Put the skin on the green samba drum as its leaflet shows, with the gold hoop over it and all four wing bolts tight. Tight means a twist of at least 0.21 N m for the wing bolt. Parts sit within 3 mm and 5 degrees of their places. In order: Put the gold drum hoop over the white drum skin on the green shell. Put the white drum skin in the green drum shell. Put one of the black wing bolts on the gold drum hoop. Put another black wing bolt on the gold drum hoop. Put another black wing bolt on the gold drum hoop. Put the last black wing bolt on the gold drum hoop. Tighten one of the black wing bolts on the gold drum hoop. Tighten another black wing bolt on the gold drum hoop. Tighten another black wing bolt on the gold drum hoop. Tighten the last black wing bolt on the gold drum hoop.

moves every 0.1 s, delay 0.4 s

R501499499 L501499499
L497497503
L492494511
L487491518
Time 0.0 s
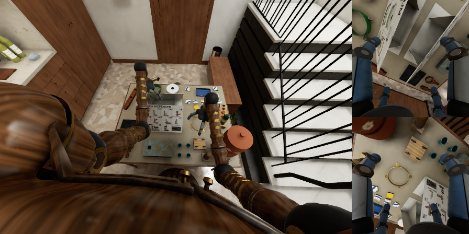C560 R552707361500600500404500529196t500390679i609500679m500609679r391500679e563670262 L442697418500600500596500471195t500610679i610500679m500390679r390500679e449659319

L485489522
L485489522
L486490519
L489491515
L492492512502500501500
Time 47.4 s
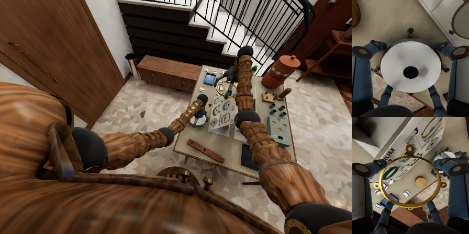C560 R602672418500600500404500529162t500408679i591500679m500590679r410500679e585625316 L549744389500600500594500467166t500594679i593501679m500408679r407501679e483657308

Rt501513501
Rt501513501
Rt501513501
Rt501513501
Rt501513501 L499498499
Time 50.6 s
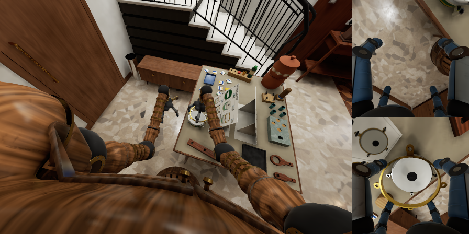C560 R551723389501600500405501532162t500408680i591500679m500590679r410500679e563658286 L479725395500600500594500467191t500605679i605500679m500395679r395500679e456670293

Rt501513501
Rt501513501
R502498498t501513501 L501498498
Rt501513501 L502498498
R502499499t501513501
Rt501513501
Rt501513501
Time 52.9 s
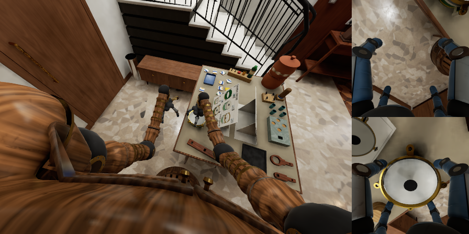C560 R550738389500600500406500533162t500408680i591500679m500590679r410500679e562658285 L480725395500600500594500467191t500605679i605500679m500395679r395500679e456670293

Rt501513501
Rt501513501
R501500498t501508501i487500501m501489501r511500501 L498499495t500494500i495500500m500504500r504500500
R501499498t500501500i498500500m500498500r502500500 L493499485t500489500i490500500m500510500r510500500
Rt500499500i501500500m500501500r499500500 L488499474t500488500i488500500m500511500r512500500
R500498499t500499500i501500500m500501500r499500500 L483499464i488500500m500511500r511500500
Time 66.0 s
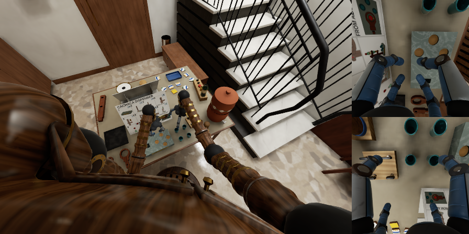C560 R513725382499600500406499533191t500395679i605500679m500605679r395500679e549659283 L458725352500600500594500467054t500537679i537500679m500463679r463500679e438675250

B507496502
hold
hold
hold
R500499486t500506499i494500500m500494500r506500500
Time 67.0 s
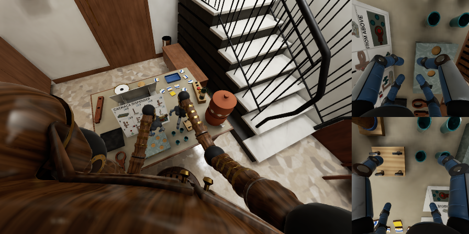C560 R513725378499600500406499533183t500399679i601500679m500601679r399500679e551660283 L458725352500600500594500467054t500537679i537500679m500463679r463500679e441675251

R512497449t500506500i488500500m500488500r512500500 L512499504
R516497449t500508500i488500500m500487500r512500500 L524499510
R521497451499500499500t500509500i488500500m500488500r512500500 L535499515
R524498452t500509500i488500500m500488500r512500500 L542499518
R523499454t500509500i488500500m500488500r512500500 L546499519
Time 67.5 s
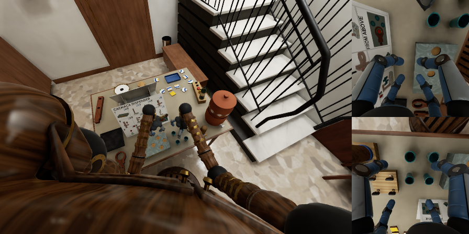C560 R515724353499600501406499533150t500411679i582500679m500581679r418500679e555670260 L459725353500600500594500467054t500537679i537500679m500463679r463500679e440675252

R522501456t500509500i488500500m500488500r512500500 L547499519
R520503461t500510500i488500500m500488500r512500500 L546499519
R517504467t500512500i488500500m500488500r512500500 L546499519
R513504474t500512500i488500500m500488500r512500500 L546499519
R510504481t500512500i488500500m500488500r512500500 L545499520
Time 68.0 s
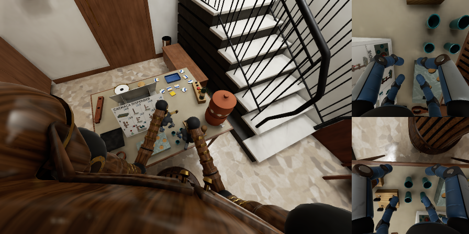C560 R525723327499600501406499533118t500426679i564500679m500563679r437500679e557675232 L480725363500600500594500467054t500537679i537500679m500463679r463500679e446675265

R506503490t500512500i488500500m500488500r512500500 L544499519
Rt500512500i494500500m500495500r506500500 L542499518
Rt500512500i494500500m500495500r505500500 L537501515
Rt500512500i496500500m500497500r504500500 L529503512
Rt500502499i494500498m500494498r506500498 L520507508
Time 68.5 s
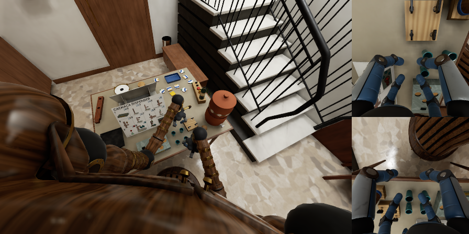C560 R533725313499600500406499533081t500444679i546500679m500544679r455500679e559675214 L505725374499600499594501467054t500537679i537500679m500463679r463500679e455673282

Rt500502500i498500500m500499500r502500500 L511510504
Rt500502500i498500500m500499500r501500500 L504507501
Rt500508498i493500498m500493498r507500498
Rt500502500i501500500m500500501r499500500
Rt500500501m500502501r498500501
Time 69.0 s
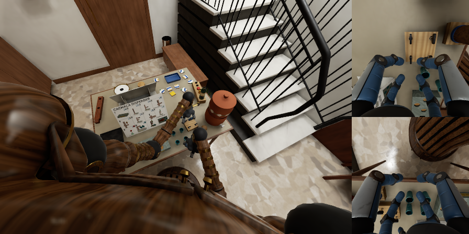C560 R533725312500600500406500533058t500459679i536500678m500536678r464500678e558675213 L521728381499600499594501467054t500537679i537500679m500463679r463500679e464669294

R500499499t500499501
hold
hold
L500499500
hold
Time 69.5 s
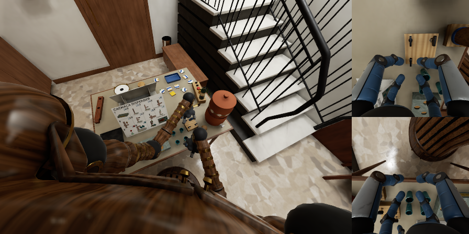C560 R533725312500600500406500533054t500462679i536500678m500536679r464500678e559675213 L522729381500600500594500467054t500537679i537500679m500463679r463500679e465669294

hold
L499500499
hold
L500503499t500495500i495500500m500504500r505500500
L501508499
L502513499501499500500t500495500i495500500m500505500r505500500
L502516498t500495500i495500500m500505500r505500500
L501516498t500495500i495500500m500505500r505500500
L500514499t500495500i495500500m500505500r505500500
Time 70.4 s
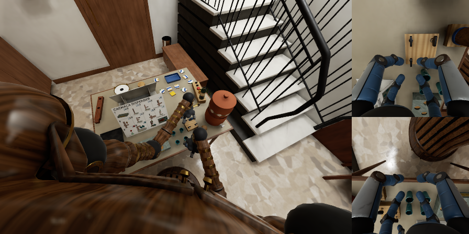C560 R533725312500600500406500533055t500463679i537500679m500537679r463500679e559675213 L522730381500600500594500467053t500536679i536500679m500464679r464500679e465669294

L499509499t500495500i495500500m500505500r505500500
L499505499t500495500i495500500m500505500r505500500
Lt500495500i495500500m500505500r505500500
Lt500495500i495500500m500505500r506500500
Lt500495500i495500500m500505500r506500500
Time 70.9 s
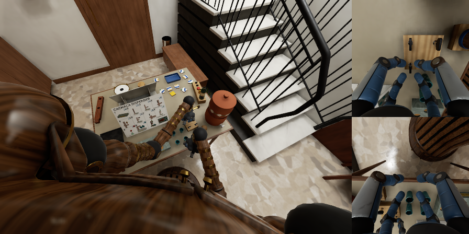C560 R533725312500600500406500533055t500463679i537500679m500537679r463500679e558675213 L523738381500600500595500468036t500527679i528500679m500471679r472500679e465669294

Lt500495500i494500500m500505500r506500500
Lt500495500i494500500m500506500r506500500
Lt500495500i494500500m500506500r506500500
Li496500499m500506499r506500499
Lt500497498i494500497m500505497r505500497
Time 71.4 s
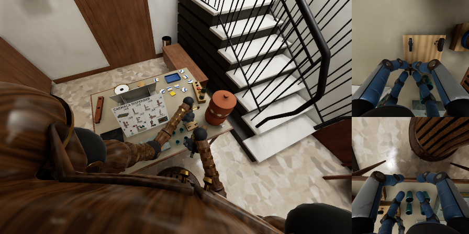C560 R533725312500600500406500533055t500463679i537500679m500537679r463500679e558675213 L523740381500600501595500468021t500519679i521500679m500479679r479500679e465669294

Lt500491494i486501492m500513492r513499492
Lt500485491i478501487m499520487r521499487
Lt500484490i477502485m498522486r522498485
L500499499i479504486m497520487r520497487
Lt500486491
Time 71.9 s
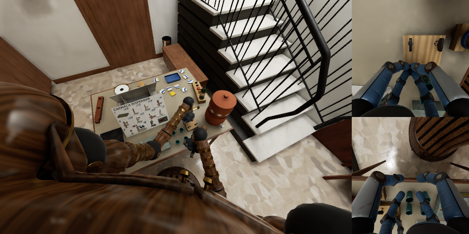C560 R533725312500600500406500533055t500463679i537500679m500537679r463500679e558675213 L523740381500600501595500467011t500515680i516499680m500484680r485501680e465669294

L500492499i480505487
L500480499i480506487r519496488
L497467499
L491458497
R498499506 L480460494
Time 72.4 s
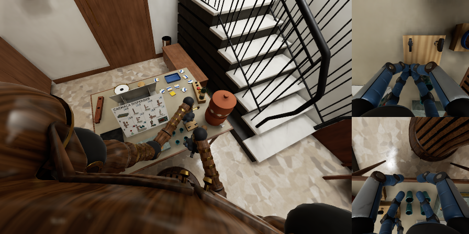C560 R533725312500600500406500533055t500463679i537500679m500537679r463500679e558675213 L523740381500600501595500468006t500512678i513497678m502487677r489502677e465669294

R495497518 L467468491i479507487m496520488r519495488
R491495530 L457481489
R489494540 L451492487
R488493546 L449499486i479508487r519494488
R488493548 L449500486498499501500
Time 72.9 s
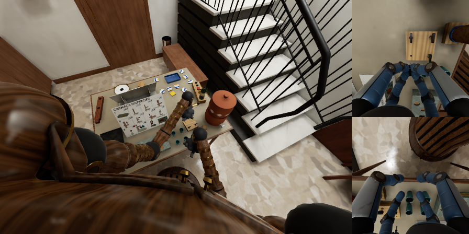C560 R533725314500600500406500533055t500463679i537500679m500537679r463500679e558675214 L519723380500600502595500467006t500512678i513498678m502487677r489502677e463670292

R490493548 L450500486
R492492548 L452500486i479509486m495519488r519493488
R495492548 L457500487
R498493548 L463500489
R504496549 L470500491i479510486
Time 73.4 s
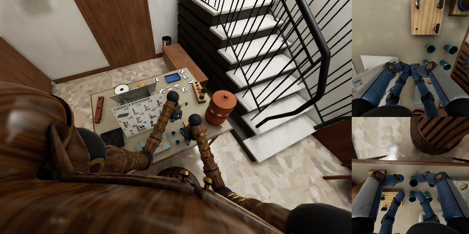C560 R528722336500600499406500533055t500463679i537500679m500537679r463500679e557675239 L493717373501600501595499468006t500513678i513498678m502487677r488502677e453674280

R511500548 L477499492
R518504544 L485499494
R522507540502499500500
R523510535 L500499499t501485491i479511486m494519488r519492488
R521512528
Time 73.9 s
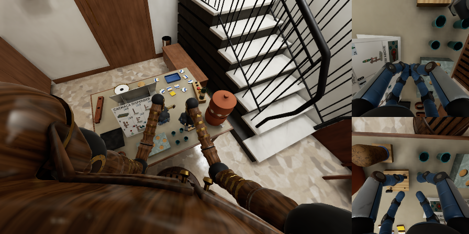C560 R526719363500600499406501533055t500463679i537500679m500537679r463500679e556668266 L471718367501600500595499468006t500513678i513498678m502487677r488502677e447675270

R515514519
R509515511 Lt501485491i479512486r519491488
R505512504
R503505500
Lt501485491i479513486m493519488
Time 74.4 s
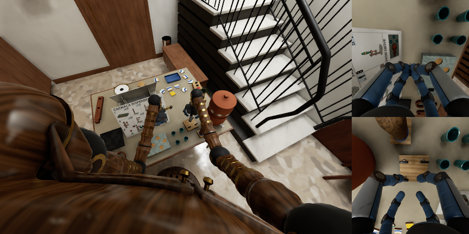C560 R536724385500600499405501532055t500463679i537500679m500537679r463500679e558660283 L467718366500600500595500468006t500513678i513498678m501487677r488502678e446675268

hold
hold
hold
Lt501485491m492519488r518490488
hold
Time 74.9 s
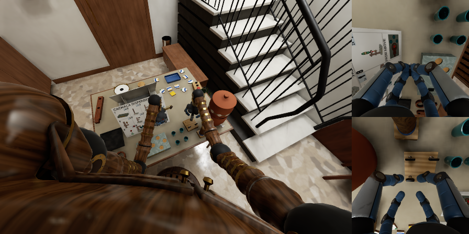C560 R539729388500600500405500532055t500463679i537500679m500537679r463500679e559659285 L467718366500600500595500468006t500513678i513498678m501487677r488502678e446675268

L501499498
hold
L501499499t501485491r518489488
Lt501485491
R500500499t500503500i498500500m500497500r503500500 Lt501485491
R501506499t500505500i496500500m500495500r505500500 Lt501485491
R501512499500500501500t500505500i496500500m500495500r505500500 Lt501485490m491519488
R501515499t500505500i495500500m500495500r505500500 Lt501485490r518488488
R501516500500500500500t500505500i495500500m500495500r505500500 Lt501485490
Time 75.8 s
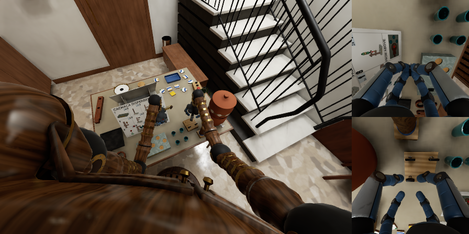C560 R539729388500600500405500532055t500463679i537500679m500537679r463500679e559659285 L467718366500600500595500468006t500513678i513498678m501487677r488501678e446675268

R501515499t500505500i495500500m500495500r505500500 Lt501485491
R500512498t500505500i495500500m500494500r506500500 Lt501485491
R500507498t500505500i495500500m500494500r506500500 Lt501485491
R501503498t500505500i495500500m500494500r506500500 Lt501485491
R501500499t500505500i495500500m500494500r506500500 Lt501485491r518487488
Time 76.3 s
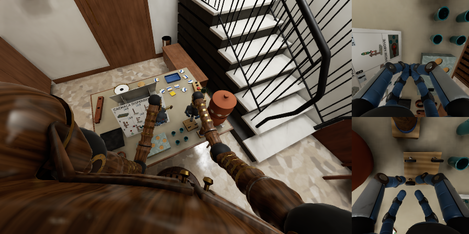C560 R539736389500600500405500532041t500470679i531500679m500530679r470500679e559658286 L467718366500600500595500468006t500513678i513498678m501487677r488501678e446675268

Rt500505500i495500500m500494500r506500500 Lt501485490m490519488
Rt500505500i495500500m500494499r506500499 Lt501485490
Rt500505500i495500500m500494499r506500499 Lt501485491
Rt500505500i494500500m500494500r506500500 Lt502485491
Rt500501500i494500500m500495500r501500500 Lt502485491
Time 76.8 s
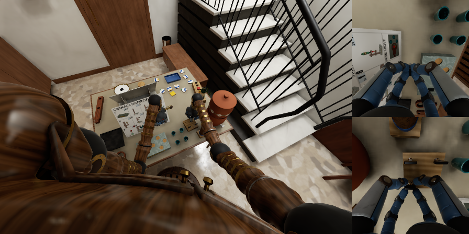C560 R539740388500600500405500532024t500478679i524500679m500522679r478500679e558658286 L467718366500600500595500468006t500513678i513498678m501487677r488501678e446675268

Rt500499499i497500499m500499499r500500499 Lt502484491
Rt500507496i491500495m500491494r510499494 Lt502484490
Rt500514493i484501490m501483489r519499489 Lt502485490
Rt500518490i478501486m501477486r524499485 Lt502485490m489519488
Ri480502487 Lt502485490
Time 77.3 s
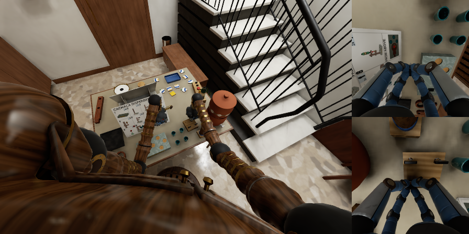C560 R539740389500600500405500532012t500484680i518500680m500515680r484501680e558658286 L467718366500600500595500468006t500513678i513498678m501487677r488501678e446675268

Ri482503488r522497486 Lt502485491
R500497499 Lt502485491
R500485499i483504489m502479486r522496486 Lt502485491
R500471498 Lt502484490
R497460493 Lt502484490
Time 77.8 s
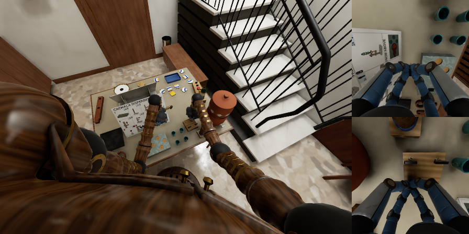C560 R539740388500600500405500532006t500487678i513498677m499512678r487502678e558658286 L467718366500600500595500468006t500512678i513498678m501487678r488501678e446675268

R493456486 Lt502484490
R485464475i483506489r522495486 Lt502484490
R479476466 Lt502484490m488519488
R478488465 Lt502484490
R480496468 Lt502484490
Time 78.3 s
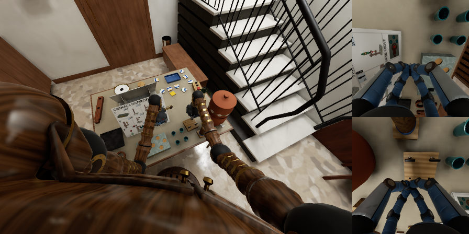C560 R538729387500600501405500532006t500487678i513498677m499512678r487502678e559659284 L467718366500600500595500468006t500512678i513498678m501487678r488501678e446675267

R484500474 Lt502484490
R488500480 Lt502484490
R494500489t499515491i483507489r522494486 Lt502484490
Lt502484490
Lt502484490
